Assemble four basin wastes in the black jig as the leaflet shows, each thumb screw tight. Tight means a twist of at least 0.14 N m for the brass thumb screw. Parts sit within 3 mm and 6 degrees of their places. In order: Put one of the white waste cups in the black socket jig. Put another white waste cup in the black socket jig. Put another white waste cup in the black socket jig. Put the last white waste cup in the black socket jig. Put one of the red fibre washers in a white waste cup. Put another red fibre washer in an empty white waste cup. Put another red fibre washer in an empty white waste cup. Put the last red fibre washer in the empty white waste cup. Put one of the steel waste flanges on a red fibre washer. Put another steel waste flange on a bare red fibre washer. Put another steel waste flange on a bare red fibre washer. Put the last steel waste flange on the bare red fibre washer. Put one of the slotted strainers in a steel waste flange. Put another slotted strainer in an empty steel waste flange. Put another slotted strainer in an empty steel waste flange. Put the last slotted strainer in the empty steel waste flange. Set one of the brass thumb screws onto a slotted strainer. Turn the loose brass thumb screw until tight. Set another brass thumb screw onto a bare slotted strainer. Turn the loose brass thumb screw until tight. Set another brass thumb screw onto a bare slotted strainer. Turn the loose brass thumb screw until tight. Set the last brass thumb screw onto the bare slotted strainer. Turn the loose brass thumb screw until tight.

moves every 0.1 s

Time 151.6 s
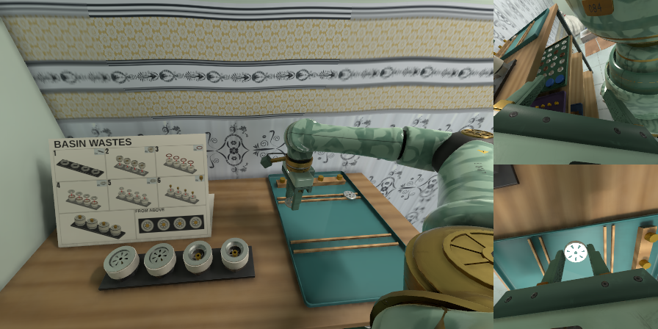C533 R535605358503600500485500599042e598543325 L468629251584545530493563423110e441616166 E457533

R454494471499497500500
R454495472
R454499471499498501500
R453499471500497501500
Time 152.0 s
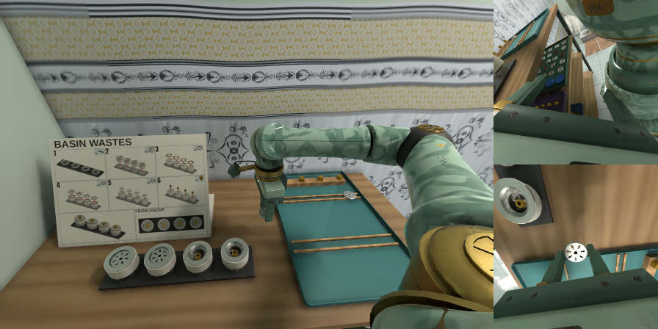C533 R514603346503600500482501598042e584544333 L468629251584545530493563423110e442616166 E457533

R454499471
R454500472500498500500
R454500472500497501500
R454499472
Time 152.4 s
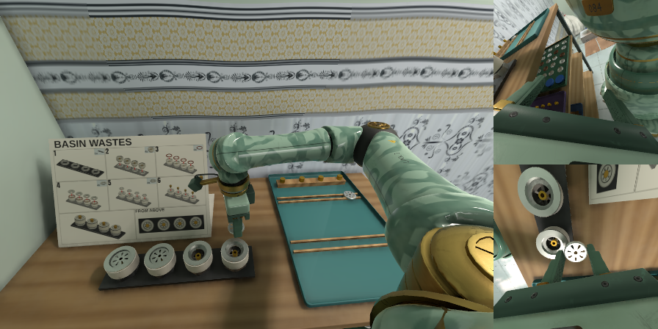C533 R494603334503600501478500597042e565545340 L468629251584545529493563423110e442616166 E457533

R454499471500498501500
R456501473499498500500
R466505479499498500500
R479509487
